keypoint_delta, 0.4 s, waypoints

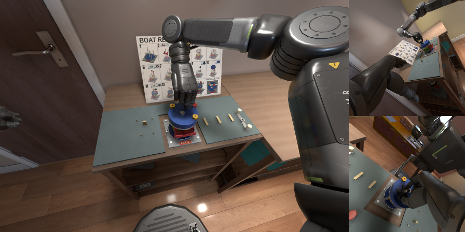R 56 315 338, 0 100 0, 28 0 -96, 10, tips 14 29 124, 15 66 126, 6 44 74, -10 40 66, -21 40 59. L -404 273 145, 40 86 31, -68 50 -53, 96, tips 15 12 123, 21 -106 124, 4 -106 125, -13 -107 122, -28 -104 102. Base. Head -13 40. Camera 459, 3 76 65, 100 -4 0

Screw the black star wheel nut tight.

R502500504520500487479500514t502514495i502484494m500500496r500500496l500500497 L501500500499499500499499500 E499500
